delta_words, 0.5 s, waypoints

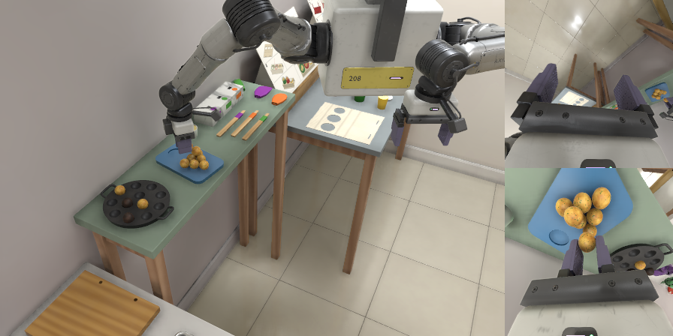R -202 771 1046, 0 100 0, 34 0 -94, 24. L 363 563 794, 0 100 0, -100 0 -2, 94. Base. Camera 1793, 0 63 77, 100 0 0

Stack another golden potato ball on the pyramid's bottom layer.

R left 1 down 11 tipaway 0 close 1 L right 0 B500500500
